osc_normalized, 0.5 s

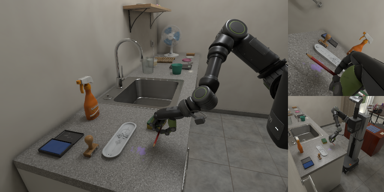R 487 41 64, 27 11 -96, 96 -2 27, 0, tips 19 37 96, 22 57 95, 6 50 65, -12 47 58, -26 45 53. Camera 359 536 449, 31 -86 -41, -95 -32 -5

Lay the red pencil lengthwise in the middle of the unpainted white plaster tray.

[0.646, -0.003, -0.025, -0.026, 0.114, -0.003, 1.00, 0.006, 0.017, -0.010, 0.006, -0.010, 0.000, 0.000, 0.000, -0.014, 0.000, 0.000, -0.013, -0.002, -0.002, -0.010]
